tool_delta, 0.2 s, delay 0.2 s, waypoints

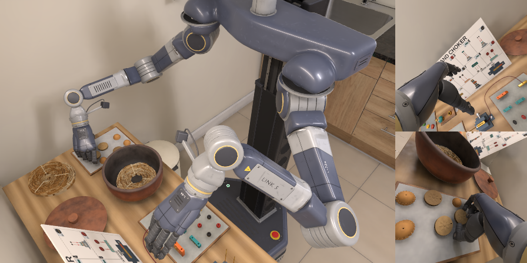R -404 909 765, 0 100 0, 32 0 -95, 22, tips 16 21 106, 17 72 107, 6 44 72, -10 40 63, -21 39 57. L -60 638 330, 0 100 0, 81 0 58, 96, tips 15 12 123, 21 -106 124, 4 -106 125, -13 -107 122, -28 -104 102. Base. Camera 1713, -1 71 70, 100 1 0

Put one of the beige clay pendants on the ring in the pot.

R510503471500500500485t501506499i500495499m500500497r500500497l501501499 L500500500500500500500 B500500500
